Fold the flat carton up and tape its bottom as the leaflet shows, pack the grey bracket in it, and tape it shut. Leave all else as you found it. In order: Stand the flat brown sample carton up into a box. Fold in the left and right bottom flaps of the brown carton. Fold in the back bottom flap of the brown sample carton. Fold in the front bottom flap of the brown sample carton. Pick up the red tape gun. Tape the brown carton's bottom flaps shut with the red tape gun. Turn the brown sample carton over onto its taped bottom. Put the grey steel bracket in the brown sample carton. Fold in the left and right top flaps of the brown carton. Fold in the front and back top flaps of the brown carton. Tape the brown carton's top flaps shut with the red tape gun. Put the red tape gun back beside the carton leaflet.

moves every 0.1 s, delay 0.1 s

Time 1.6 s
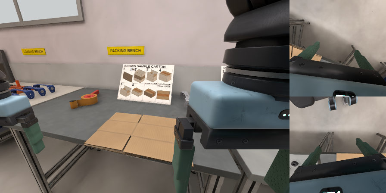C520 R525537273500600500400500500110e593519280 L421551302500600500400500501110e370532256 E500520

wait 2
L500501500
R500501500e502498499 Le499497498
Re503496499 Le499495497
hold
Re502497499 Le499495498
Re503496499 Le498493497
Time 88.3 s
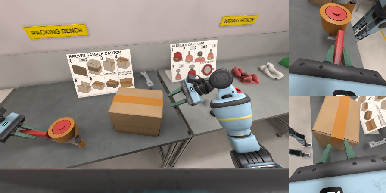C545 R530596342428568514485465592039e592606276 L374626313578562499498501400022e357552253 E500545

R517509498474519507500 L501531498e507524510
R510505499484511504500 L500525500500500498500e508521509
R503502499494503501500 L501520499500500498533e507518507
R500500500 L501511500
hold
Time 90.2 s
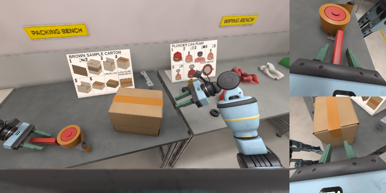C545 R537599341424564508511500599039e595606274 L373639312580560498498499400055e360562257 E500545

L504453503
L514457506500501501500
L524460509
L533463511500501500500
L538465512500501500500
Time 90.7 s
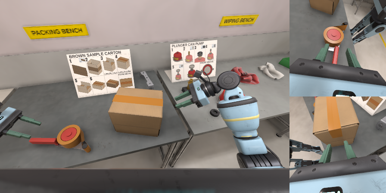C545 R537599341424564508511500599039e595606274 L377613315579562498498500400055e355551247 E500545

L540467512500502500500
L540469513500502501484
L541474516
L542481520500501500500
L542491523500502500500
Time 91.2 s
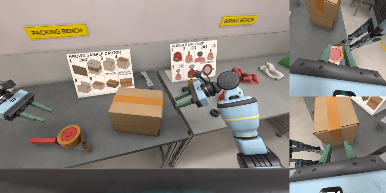C545 R537599341424564508511500599039e595606274 L399595322578563496495500400039e355549248 E500545

L543499526500502501500
L544504529
L544507531501501501500e517504538
L543509531501502501500e521504539
L544509530e524505539
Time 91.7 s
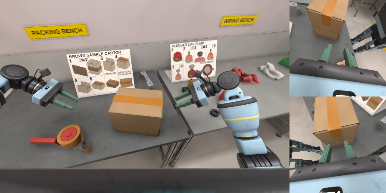C545 R537599341424564508511500599039e595606274 L423595337577564493492499400039e362551266 E500545

L544509530500501501500
L541509528500501501500
L525505518
L508502506
L499500500501500500500
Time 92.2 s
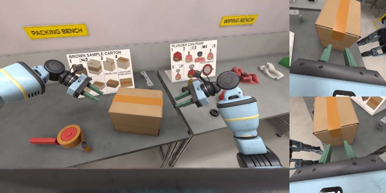C545 R537599342424564508511500599039e594606274 L445599351576564491489499401039e375554285 E500545

hold
R499503500 L501504499
R491519501500501500500 L510519500
R482534502 L519533500500501500500
R480533502 L521533500
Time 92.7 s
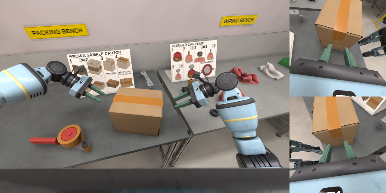C545 R535602342424564509511500599039e594608273 L446602352576564492489500401039e376556286 E500545

R482524502 L520524500500501500500
R483517501 L518517499
R484513501500501500500 L516513498e507503506
R485506501 L515506498
R487501502 L513501499
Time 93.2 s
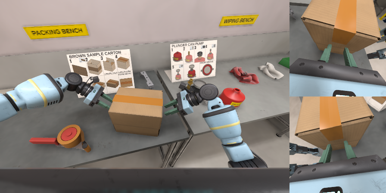C545 R525615343424564509512500599039e588612270 L457615351576564490487499401039e382562290 E500545

R493499501 L508500499
hold
hold
hold
R494490500 L506491498
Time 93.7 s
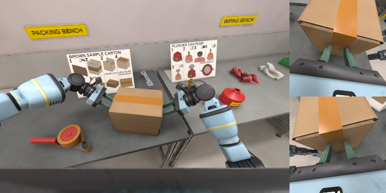C545 R523615343425565510513500599039e586612271 L459616351575565491488500401039e382562290 E500545

R494480500503499501500 L506481498502501499500
R493474499515498503500 L506473499514501494500
R491474499528497504500 L505473498526502489500
R490477497534496505500 L505477496532503487500
R490482498536495505500 L505483497534504487500e481512474
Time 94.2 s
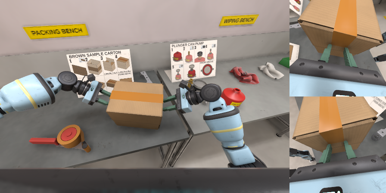C545 R523604344423558526512473596039e588613269 L458605351581558507488527404039e376560284 E500545

R490490499536494504500 L506490498534505488500
R490495500535493504500 L506495498533506488500
R489501499534491504500 L507500497532509488500
R489506499533489504500 L507505497531511488500
R489510499531488504500e501504486 L508509497529512489500
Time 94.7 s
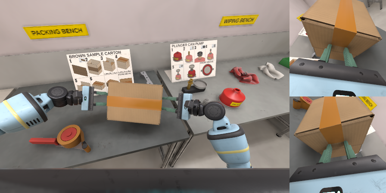C545 R521601343416528547507421560039e589620253 L457602351592529527492579440039e369571271 E500545

R490514499529487503500e503500494 L509513498528512490500e525547497
R490518500528487501500 L510517497528513492500e534551499
R490522500528487499500 L509521497527513494500e538545503
R489523499528487499500 L508524497527512495500e537532510
R490511500530487497500 L508512498530513496500e532516517
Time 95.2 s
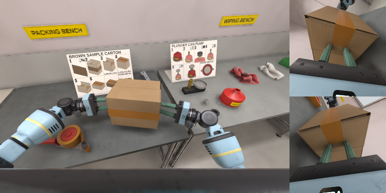C545 R520611344407503537501401511039e588622248 L456611351599504515498599488039e382594268 E500545

R491495500532486495500 L509495498533515497500e526504523
R492490500533485493500 L510489499535515499500e522497525
R492493500533486491500 L510493499535514501500e519493525
R493497500534485488500 L508497499536515504500
R494502500533484486500 L506502499536516506500
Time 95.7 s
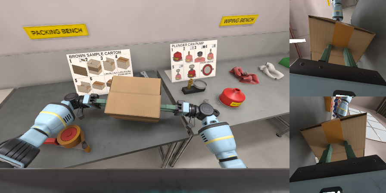C545 R519610344401500512494413451039e584619259 L457610351599500490505587549039e395597279 E500545

R495508500533485483500 L506508499536515509500
R495512499533486481500 L506511499536514512500
R495515498532487477500 L506515498536513516500
R496518499531488473500 L505518498537512519500e487491498
R495520499531491470500 L505521498537509522500
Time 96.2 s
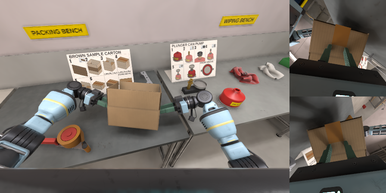C545 R520616344407536496489461409039e588611271 L456616351590535476509539591039e398590288 E500545

R495522499531494470500 L505523499536506523500
R495521499521497480500 L506522498525504515500
R494519499509498493500 L507520498510502505500
R494517499 L507517499
R494512499 L507512499
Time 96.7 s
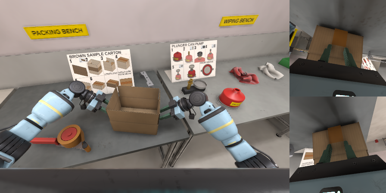C545 R520626344426566509488500401039e594609272 L456626351575566492511500599039e390589283 E500545

R503504498 L498504499
R514499497 L487500500
R521488498 L478489503
R521476498500500500500 L478476503
R518469498 L483469502
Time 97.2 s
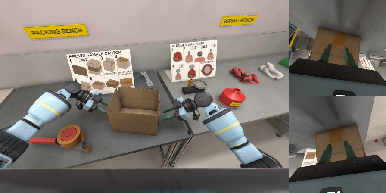C545 R526625343425566509489500401039e597609269 L449625351575565492511500599039e389589281 E500545

R515464498 L485464502
R513460499 L487459502e488481502
R512457499 L488456501e488479503
R511455499 L488456501
R511456500 L489456502500500500500
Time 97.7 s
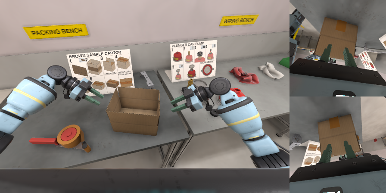C545 R534603342425566509489500401039e604602272 L442604352575565492511500599039e383579282 E500545

R507471500 L493471501
R503489500 L497489500
hold
hold
L490501513506510510522
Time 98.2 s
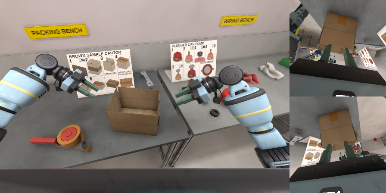C545 R537593342425566508489500401039e606597276 L439593352575565492511500599039e381574284 E500545

L480502525512520521500
L476501530513524525500
L475502530513524526500
L474501530514524526500
L473500531515524526500
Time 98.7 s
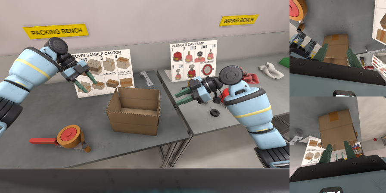C545 R537593342425565508489500401039e606597276 L428595366540591487549491587061e392562297 E500545

L473499532514524526500
L475498531513522525500
L485498520509514516500
L494500507
L498501501
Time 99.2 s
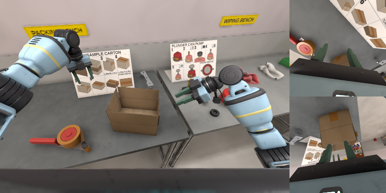C545 R537593342425565508489500401039e606597276 L417594379501600500577499564061e402552305 E500545

hold
B501500499
B508496491
B517490478
B523487472
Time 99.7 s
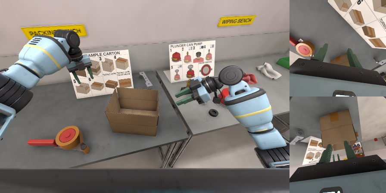C545 R537593342425566509489500401039e606597278 L417594380501600500577499564061e402552304 E500545

B519489478
B508495490
hold
B499501500
B501500498
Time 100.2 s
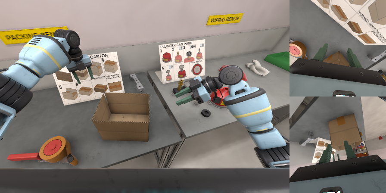C545 R537593342425565508489500401039e607597277 L417594379501600500577499564061e403552305 E500545

R502503504 B503498496
B505497495
B505497494
B505497494
B506497493
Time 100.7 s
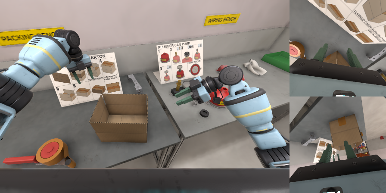C545 R537593342425565508489500401039e606597276 L417594379501600500577499564061e402552304 E500545

B507497492
B507496491
B508495491
B508495490
B508496490
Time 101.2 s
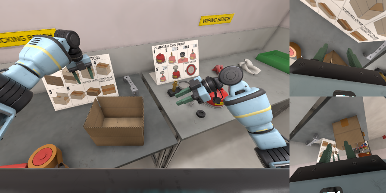C545 R537593342425565508489500401039e606597276 L417594379501600500577499564061e402552304 E500545

B508496490
B509495489
B509495488
B510495489
B510495489
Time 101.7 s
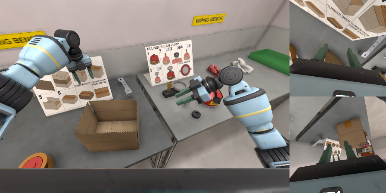C545 R537593342425565508489500401039e606597276 L417594379501600500577499564061e402552304 E500545

B509494489
B509495488
B509495489
B509495489
B508495490
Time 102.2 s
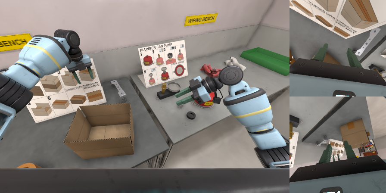C545 R537593342425565508489500401039e606597276 L417594379501600500577499564061e402552304 E500545

B508496490
B507496491
B507496491
B507496492
B506497493
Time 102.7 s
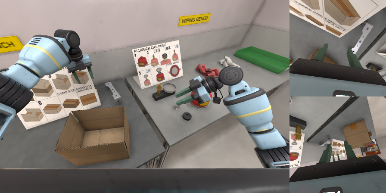C545 R537593342425565508489500401039e606597276 L417594379501600500577499564061e402552304 E500545

B505497494
B505497494
B504498495
B503498496
B502499497
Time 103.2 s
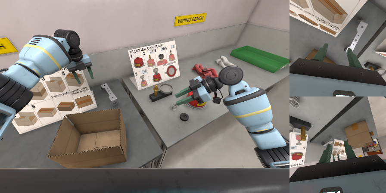C545 R536593342425565508489500401039e606597276 L417594379501600500577499564061e402552304 E500545

B502499498
hold
hold
hold
hold
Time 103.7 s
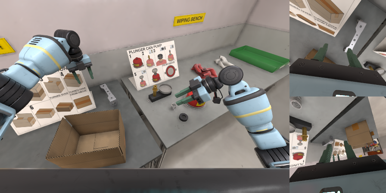C545 R537593342425565508489500401039e606597276 L417594379501600500577499564061e402552305 E500545

hold
hold
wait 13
R500499500 L500498500
R500498500 L500497500e496502501
R500498500e502505506 Le491506503
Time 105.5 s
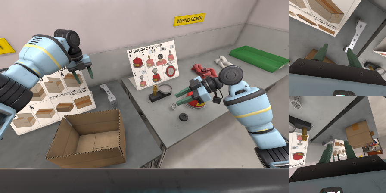C545 R537593341425565508489500401039e606597276 L417594379501600500577499564061e402552304 E500545

R500499500e503510509 L500500500500500500500e487512505
R500497500501500500500e503512512 Le486513506
Re503514514 Le487515507
R500498500e503515516 Le489516507
Re502516516 L500498500e491516508
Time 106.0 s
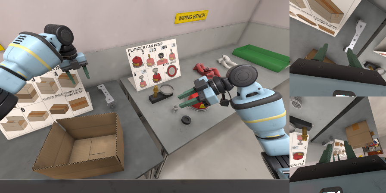C545 R537585331425566509489500401039e608595271 L417586369501600500577499564061e396550297 E500545

R500499501e501514516 L500499500e493515507
Re501512514 Le496513507
R500500500e500510512 L500500500e498511506
R500501500e500508508 L500501500e499508504
R500501500499500500500e500505505 L500502500e500505503
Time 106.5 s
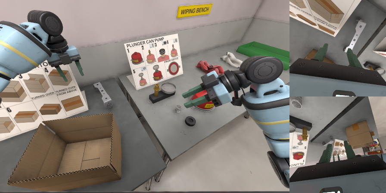C545 R536574322425565509489501401039e608591270 L417575360501600500577499564061e393548292 E500545

hold
R500501500500500500500 L500501500
hold
hold
hold
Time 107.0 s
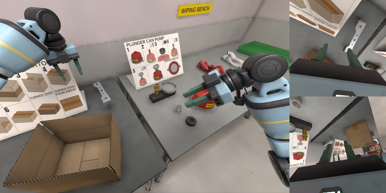C545 R536573322425566509489500401039e608591270 L417574359501600500577499564061e393547292 E500545

hold
Le497493499
Le494486497
Le494484497
Le496486498
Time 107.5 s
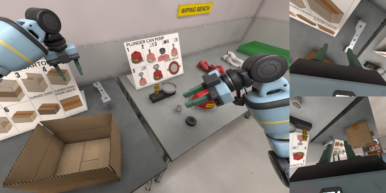C545 R537573322425566509489500401039e608591270 L417574359501600500577499563061e391544291 E500545

L500501500e496485497
Le497484498
Le497485497
L499500500e498485497
Le499487498
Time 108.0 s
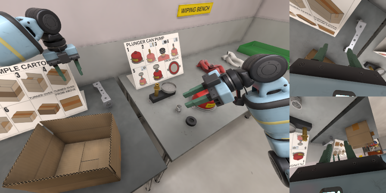C545 R537573322425566508489500401039e608591270 L417574359501600500577499564061e389536289 E500545

hold
hold
hold
hold
L515503513500502500500
L530507526500504500500
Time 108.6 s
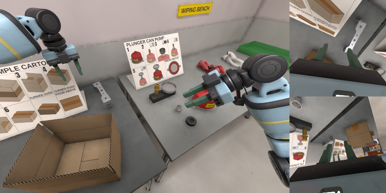C545 R537573322425566509489500401039e608591270 L417574359501600500577499563061e389533289 E500545

L535512530499505501500
L531515527500504501500
L524520521501504500500
L517527516501503500500
L511535511
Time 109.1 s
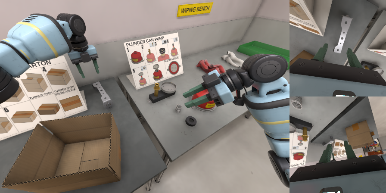C545 R536573322425566508489500401039e608591270 L433581373500600500582500557061e411535300 E500545

L507540506500501501500
L503542502
L500541501e501517500
L499537500
L500534500
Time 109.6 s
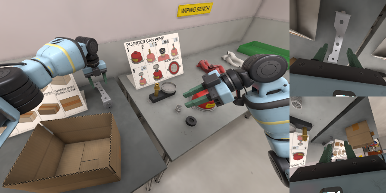C545 R537573322425566508489500401039e608591270 L436602376500600499583501556061e417546302 E500545

L501530500
L501525500
L500514500
hold
hold
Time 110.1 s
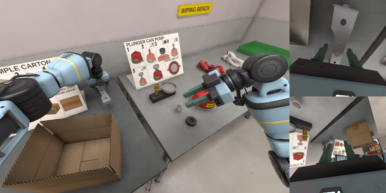C545 R537573321425566508489500401039e608591270 L436617376500600499583501556061e419553301 E500545

L500501500500500500460
L500501500500500500460
L500500500500500500460
L499499500500500500460
L500500500500500500469
